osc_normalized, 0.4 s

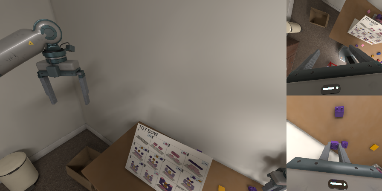R 491 -639 817, 16 -1 -99, 7 100 0, 30. L 598 311 1279, 0 0 -100, 0 -100 0, 128. Base. Camera 145 0 1570, 87 2 -50, 2 -100 0

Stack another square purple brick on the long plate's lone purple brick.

[0.353, 0.544, 0.220, -0.004, -0.002, 0.356, 1.00, 0.002, 0.001, -0.001, 0.000, 0.000, 0.000, -1.00, 0.000, 0.000, 0.000]
